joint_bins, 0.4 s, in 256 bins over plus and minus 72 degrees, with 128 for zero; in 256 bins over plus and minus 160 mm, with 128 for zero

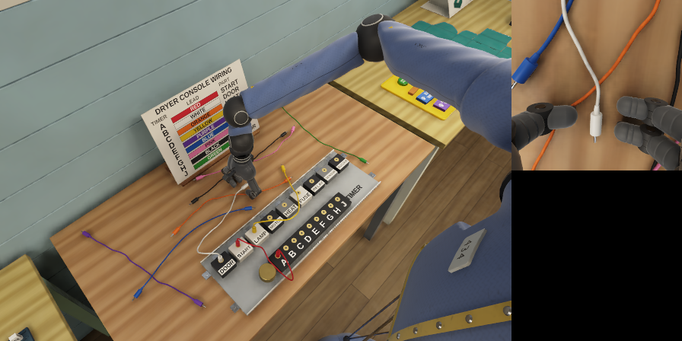R joints 67 49 -95 96 -67 -18 149, 706 -322 6, 3 2 -100, 96 -26 2, 40, tips 0 -32 159, 15 30 160, -15 30 160. Torso joints 893. Base. Camera 307 243 1031, 31 -52 -80, -87 -49 -2

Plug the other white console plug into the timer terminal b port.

129 128 128 129 126 127 129 65 128 128 128 128 128 128 128 128 128 128 128 128 128
